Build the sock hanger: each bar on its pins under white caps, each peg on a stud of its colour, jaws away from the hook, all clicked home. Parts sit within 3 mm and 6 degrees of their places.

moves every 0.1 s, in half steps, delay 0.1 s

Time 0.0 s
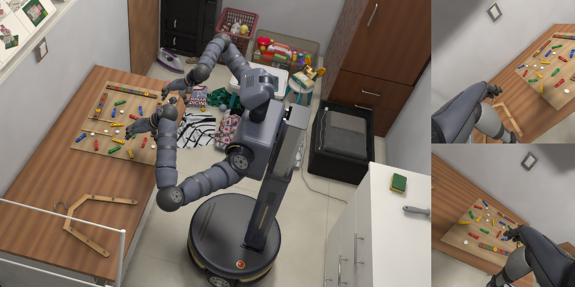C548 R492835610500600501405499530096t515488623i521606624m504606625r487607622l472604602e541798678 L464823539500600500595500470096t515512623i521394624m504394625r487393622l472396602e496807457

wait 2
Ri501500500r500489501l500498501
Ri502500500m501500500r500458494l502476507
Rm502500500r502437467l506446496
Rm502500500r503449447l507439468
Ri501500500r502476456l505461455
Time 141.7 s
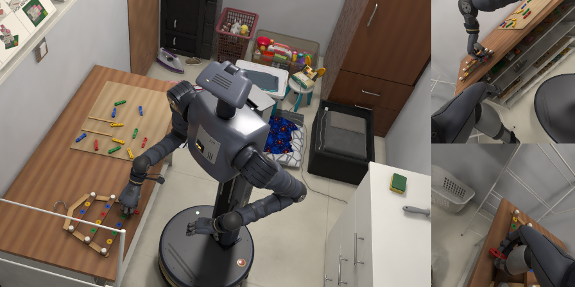C548 R456896498498600500464500407011t515530625i521556624m503556624r489546614l479539560e500866589 L533896476500600500594500466096t515512623i521394624m504394625r487393622l472396602e622847503

Rt497512496m500498499r500502503
R501512504499498496500t498513496i500497499
R502510507501486498500t498512497
R503510510501478498500
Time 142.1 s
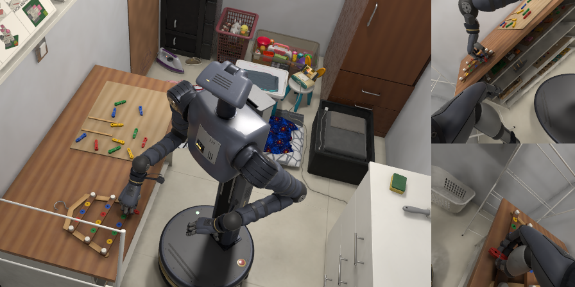C548 R456895498498600500468499405010t514531624i521557625m503556624r489546614l479539560e499866590 L533896476500600500594500466096t515512623i521394624m504394625r487393622l472396602e622847503

R503510510501484496500
Rt501504500r500501502
Rt502506500
hold
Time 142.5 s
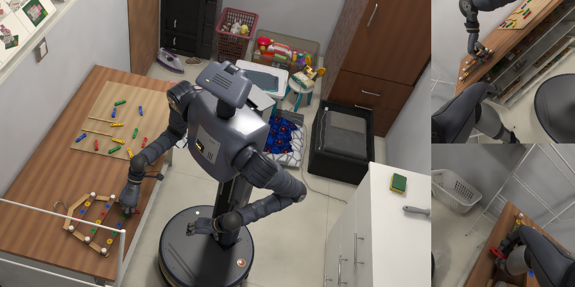C548 R456895499498600500475500403010t515532626i521557625m503556624r489546614l479539560e495865592 L533896476500600500594500466096t515512623i521394624m504394625r487393622l472396602e622847503

Rt501509498r500502502
Rt501510497
Rt500510497r500501501
Rt499494500i500503500m500503500r500502502
Rt500494500i499503500r500503502
Rt501494500i499503500m501503500
Rt500493500i499503500m500503500
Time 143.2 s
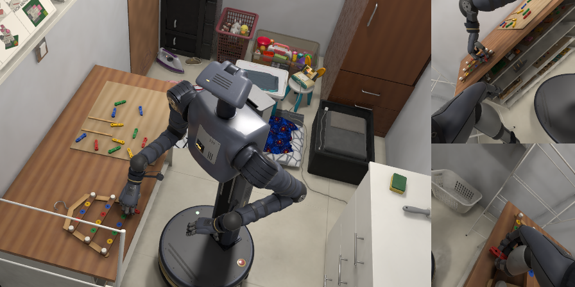C548 R456896499498600500475500403017t515528625i521560625m503559624r489546614l479539560e495865592 L533896476500600500594500466096t515512623i521394624m504394625r487393622l472396602e622847503

Ri500503500m500503500
Rt499497500i501503500m499503500r500502502
Ri501503500m500503500
Ri501503500m500503500r499501502
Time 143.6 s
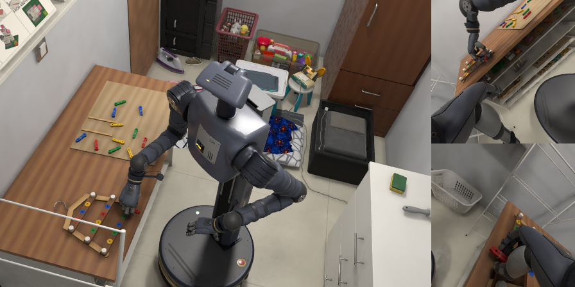C548 R456896499498600500475500403026t515522625i521564625m503563624r489547614l479539560e495865592 L533896476500600500594500466096t515512623i521394624m504394625r487393622l472396602e622847503

Rt500501500i500503500m500504500r499500501
Rr500500501
hold
Rr501500501
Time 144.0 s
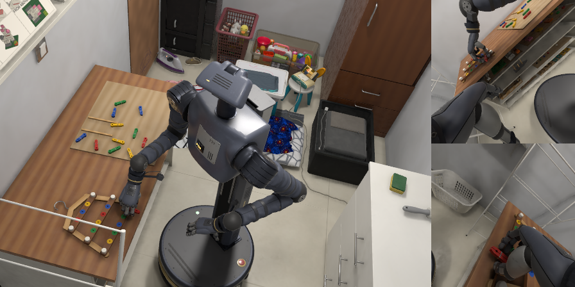C548 R456896499498600500475500403028t515523625i521567625m503566624r489546614l479539560e495865592 L533896476500600500594500466096t515512623i521394624m504394625r487393622l472396602e622847503

Rr501499501
R501508504r501502505
R501500503500500500500
R500492500r499505506
R501484498r498509506
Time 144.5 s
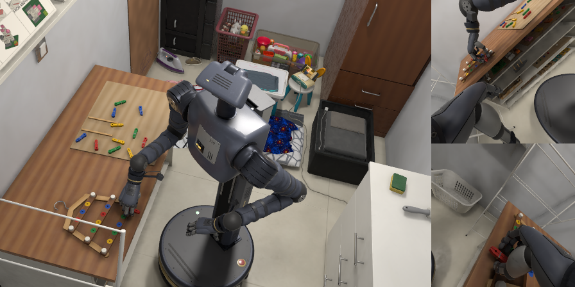C548 R456895499498600500475500403028t515523625i521567625m503567624r490545616l479539560e495865592 L533896476500600500594500466096t515512623i521394624m504394625r487393622l472396602e622847503

R500476500r496510504
R499472502t500501500r498502499
R494472511500496500500t500503499i500499500r500496496
R484476541500488500500m501500501r502494496
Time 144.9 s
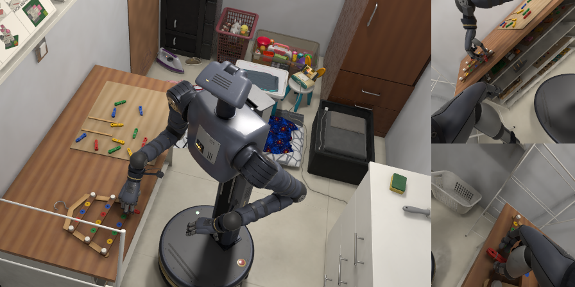C548 R456890499498600500475500403028t515524625i521567625m503567624r487553620l479539560e493865592 L533896476500600500594500466096t515512623i521394624m504394625r487393622l472396602e622847503

R473482571500478500500t500503499r501496498e467468569
R466492592500472500500e467452590
R463498601501470498500t500501500m500499500e466440598
R462500603501470498500e469432595
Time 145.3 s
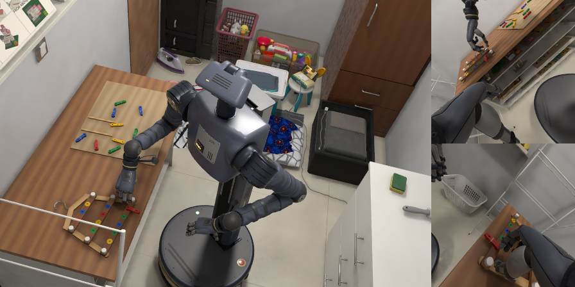C548 R449887515498600500492500400025t515527624i521566625m504567625r488548617l479539560e485855610 L533896476500600500594500466096t515512623i521394624m504394625r487393622l472396602e622847503

R463498601501470498500e477430585
R463500601501470498500e484432571
R463500601500470500500e488438557
R463500601500470500500e491446545
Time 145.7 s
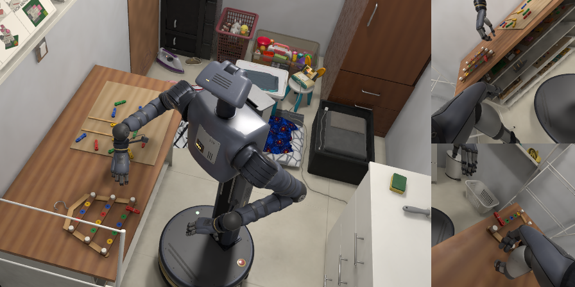C548 R441887538499600500515500401024t515527624i521566625m504566625r488548617l479539560e481840626 L533896476500600500594500466096t515512623i521394624m504394625r487393622l472396602e622847503

R463500601501468498500e490454535
R463500601501468498500e489460526
R462500603500468500500e488466521
R462500603502468501500
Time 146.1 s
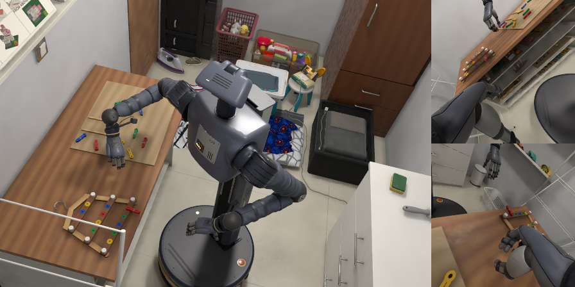C548 R432887561500600499538499408024t515527624i521566625m504566625r488548617l479539560e479831632 L533896476500600500594500466096t515512623i521394624m504394625r487393622l472396602e622847503

R463502601502470501500
R466512592503472499500
R473524577503476499500
R484530547502486501500
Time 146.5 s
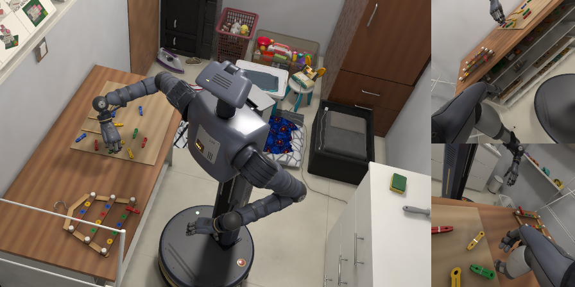C548 R424888582500600499557499418024t515527624i521566625m504566625r488548617l479539560e475826634 L533896476500600500594500466096t515512623i521394624m504394625r487393622l472396602e622847503

R494530517502494501500
R499518502
hold
R501500498500500500500
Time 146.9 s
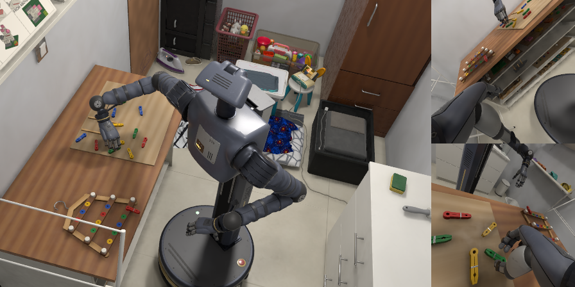C548 R422893586500600500561500421024t515527624i521566625m504566625r488548617l479539560e474827633 L533896476500600500594500466096t515512623i521394624m504394625r487393622l472396602e622847503

hold
hold
R500508500
R501516498
R501522498
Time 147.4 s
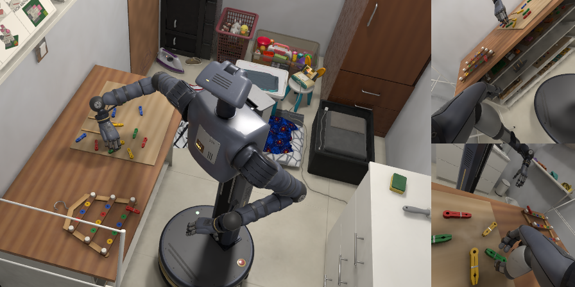C548 R423895586500600500561500421024t515527624i521566625m504566625r488548617l479539560e474828633 L533896476500600500594500466096t515512623i521394624m504394625r487393622l472396602e622847503

R502526501
R502522501
R500514500
R500506500
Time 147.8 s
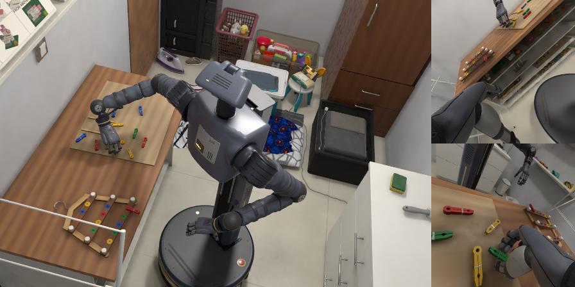C548 R423899586500600500561500421024t515527624i521566625m504566625r488547616l479539560e473830632 L533896476500600500594500466096t515512623i521394624m504394625r487393622l472396602e622847503

hold
Rr500503502
Rr500504503
Rt500506500i500497500m500497500r500505503
Ri501497500r500506503
Rt500506500i501497500m500497500
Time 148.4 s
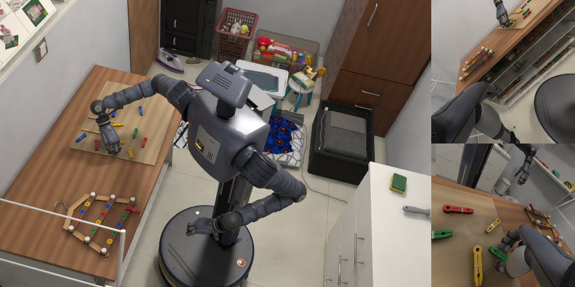C548 R423899586499600499561500421020t515530624i521564625m504564625r489547616l479539560e474830632 L533896476500600500594500466096t515512623i521394624m504394625r487393622l472396602e622847503

Ri500497500m500496500r499506503
R502504501501500498500i500497500m500496500r499505503
Rt499502500i500496500m500496499
Rt499503499i500496499m500495498r499504502
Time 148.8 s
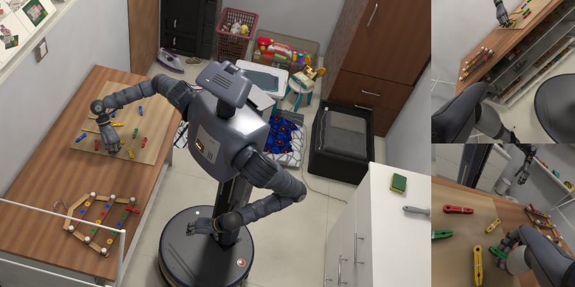C548 R423899586500600499561500421013t515533625i522561625m504560625r489548616l479539560e474830632 L533896476500600500594500466096t515512623i521394624m504394625r487393622l472396602e622847503

Rt499504499i499495499m500495498
Rt500505498i499494498m500495498r499503502
R500502500t501506499
Rt501507498r500502502
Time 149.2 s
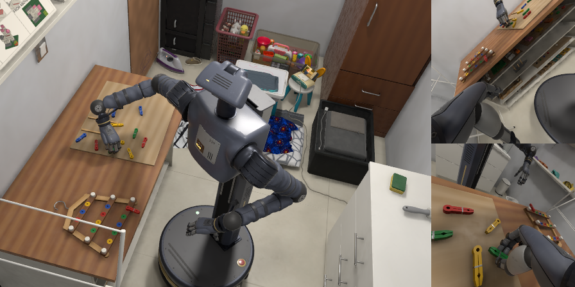C548 R423899586500600499561500421011t514533624i521558625m504559625r488548616l479539560e473830632 L533896476500600500594500466096t515512623i521394624m504394625r487393622l472396602e622847503

Ri500496499r500501502
hold
R500500500
R499490502
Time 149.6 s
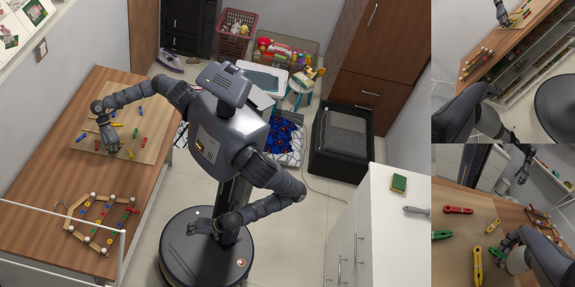C548 R423899586500600499561500421010t515533624i522558625m504558624r489547616l479539560e473830632 L533896476500600500594500466096t515512623i521394624m504394625r487393622l472396602e622847503

R501474498
R504450482500506500500t500501500r500501500
R513436462500512500500t501502500
R524452432501518498500t501504500r500502500
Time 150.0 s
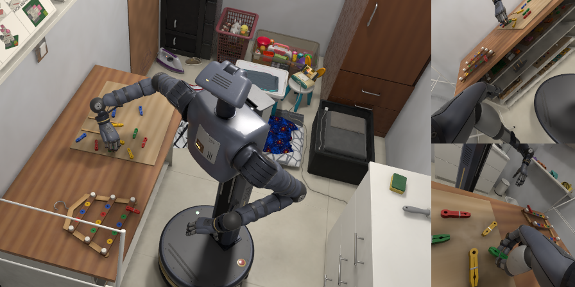C548 R423891583500600500559500419011t514532625i522558625m504558624r488547617l479539560e475827634 L533896476500600500594500466096t515512623i521394624m504394625r487393622l472396602e622847503

R528478406501526498500t502507499r500503500e512512496
R530494396498530499500t502510498e510520491
R530498394498530499500t502511497e509526486
R533500393498532499500
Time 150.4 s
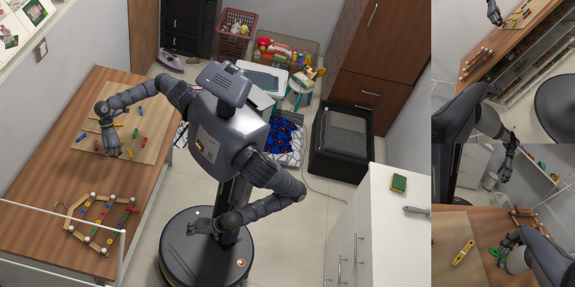C548 R430887563500600500542500409010t515532625i522558625m504558624r489549616l479539560e477831632 L533896476500600500594500466096t515512623i521394624m504394625r487393622l472396602e622847503

R533500393500532500500
R532500395500530500500
R530500394498530499500e497550459
R531502392498532499500e502560446
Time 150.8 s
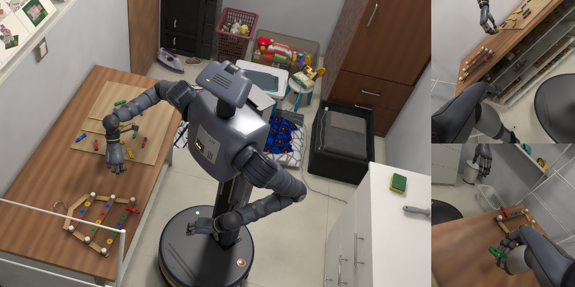C548 R437886540501600501520501402010t516533625i522559625m504558624r489550616l479539560e476840625 L533896476500600500594500466096t515512623i521394624m504394625r487393622l472396602e622847503

R533502393499532502500e506566434
R532500395499530502500e510568423
R532500395498530499500e516568412
R530500394498530499500e522564402
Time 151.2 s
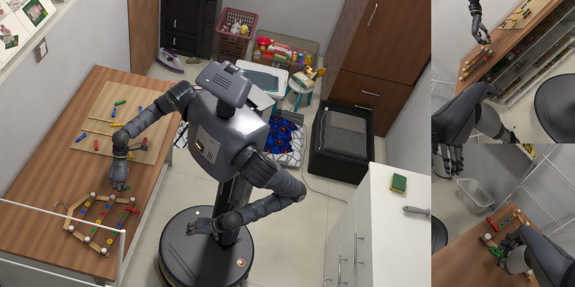C548 R444887517500600500496500400010t516533625i522559625m504558624r489550616l479539560e478855608 L533896476500600500594500466096t515512623i521394624m504394625r487393622l472396602e622847503

R530500396500530500500e528558395
R530506402500528500500e533548399
R525512416499526502500
R517518446499516502500
